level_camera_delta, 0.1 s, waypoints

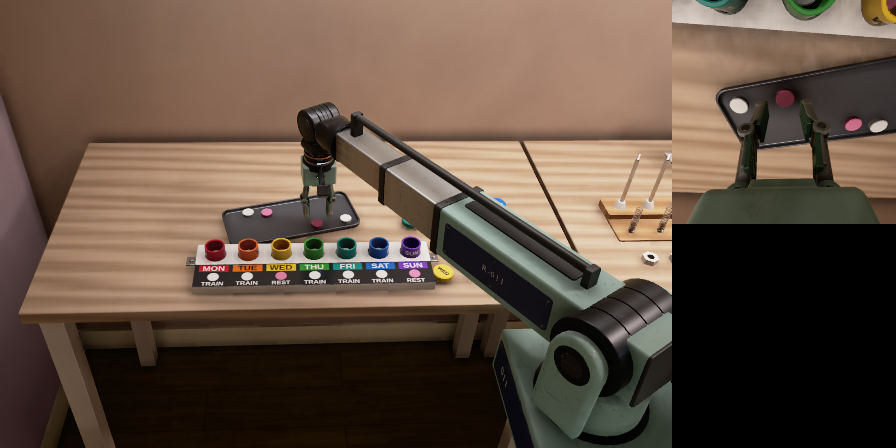R -12 940 1180, 0 100 0, -99 0 -16, 38. Base. Camera 1842, 2 64 77, 100 -3 0

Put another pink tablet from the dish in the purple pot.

R499526501500502500500 B501500500
